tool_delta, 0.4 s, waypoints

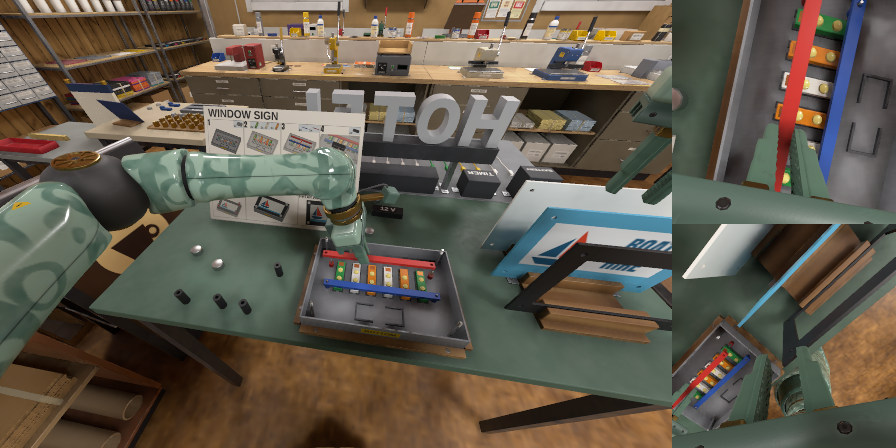R 379 163 235, -1 100 0, 77 1 -64, 25. L 60 387 304, 34 94 -5, -15 0 -99, 13. Base. Head 0 44. Camera 449, 0 70 72, 100 0 0

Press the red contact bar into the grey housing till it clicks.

R500500500 L498499509500500500487 B500500500
